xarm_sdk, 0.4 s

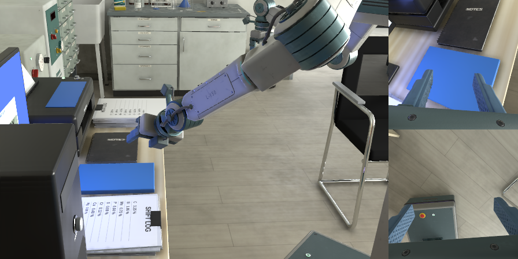R 600 -239 181, 0 0 -100, 0 -100 0, 110. L 442 594 142, 79 -9 -61, -38 -84 -38, 55. Camera -312 1298 630, 58 -71 -41, -77 -64 3
right.set_servo_cartesian([599.6, -238.7, 180.7, 179.9, 0.1, 0.0])
right.set_gripper_position(850)
left.set_servo_cartesian([441.5, 594.5, 141.8, -148.0, -44.2, -48.0])
left.set_gripper_position(422)

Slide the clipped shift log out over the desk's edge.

right.set_servo_cartesian([599.7, -238.9, 180.6, 179.9, 0.1, 0.0])
left.set_servo_cartesian([437.8, 602.6, 140.8, -154.1, -48.7, -37.7])
